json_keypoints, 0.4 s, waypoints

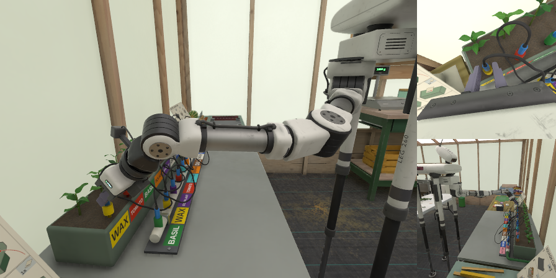R 925 378 159, 68 -22 -70, -30 -95 0, 26. Base. Camera 655 771 413, 9 -95 -28, -100 -9 -2
{"arm": {"points": [843.2, 403.9, 243.2, 932.1, 400.2, 159.4, 918.3, 355.9, 159.5]}, "base": [0.0, 0.0, 0.000]}

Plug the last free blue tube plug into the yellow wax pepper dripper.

{"arm": {"points": [797.2, 411.8, 311.3, 886.8, 410.0, 227.6, 871.8, 361.9, 227.8]}, "base": [0.0, -0.1, 0.000]}
